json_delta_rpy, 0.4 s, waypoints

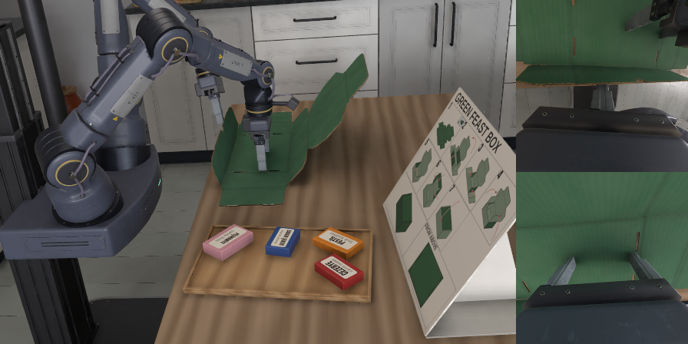R 460 78 15, 0 0 -100, 0 -100 0, 100. L 333 210 68, 18 -34 -92, -2 -94 34, 0. Base. Camera 616 -1375 699, -11 89 -45, 99 8 -8

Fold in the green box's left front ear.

{"right": {"position": {"x": -1.5, "y": -1.0, "z": -8.4}, "rotation": {"roll": 0.0, "pitch": 0.4, "yaw": 0.6}}, "left": {"position": {"x": -35.7, "y": 32.2, "z": -24.3}, "rotation": {"roll": -4.3, "pitch": 3.1, "yaw": -1.1}}, "base": {"forward": -0.2, "left": 0.0, "turn_left": 0.0}}
